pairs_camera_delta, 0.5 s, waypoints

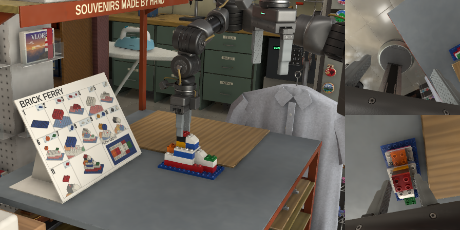R 34 48 1581, -3 95 30, 43 -26 87, 43. L 210 -113 1093, -3 95 30, -31 -29 91, 110. Base. Camera 639, 3 -95 -30

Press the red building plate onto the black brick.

R: position x=-10 y=-67 z=-15 rotation rx=-0.1 ry=+0.0 rz=+0.0 | L: position x=+0 y=+0 z=+0 | base forward=+0 left=+0 turn_left=+0.0
